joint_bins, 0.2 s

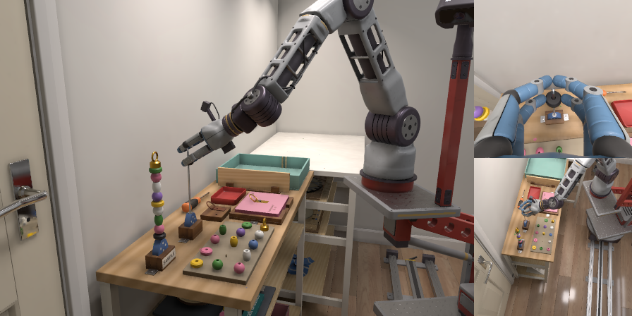R joints -27 29 111 -93 43 -140, 938 132 1014, 75 -39 -54, -46 -89 0, 0, tips 18 -8 144, 18 7 144, -18 21 147, -18 -19 147. Torso joints 381. Base. Camera 899 1131 1243, -9 -97 -24, -100 10 -1

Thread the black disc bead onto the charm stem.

128 142 131 109 130 154 0 128 128 128 128 128 128 128 128 128 128 128 128 128 128 128 128
